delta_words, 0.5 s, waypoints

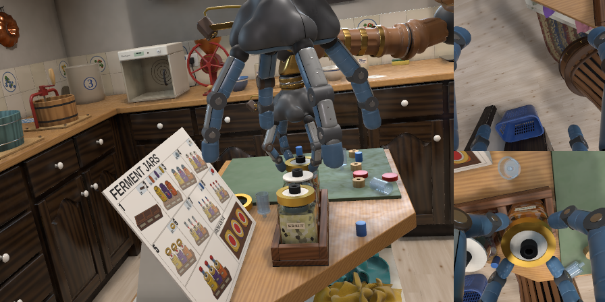R 133 347 1089, 0 100 0, 93 0 38, 81, tips 0 -51 179, 50 -2 178, 1 50 178, -51 2 179. L 66 146 576, 0 100 0, -24 0 97, 195, tips 0 110 179, 110 0 179, 0 -110 179, -110 0 179. Base. Camera 491, -4 26 96, 99 14 0

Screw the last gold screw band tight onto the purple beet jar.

R up 17 near 1 tipaway 0 open 9t500496500i505501500m498505500r496498500 L right 0 tipaway 0 B500500500
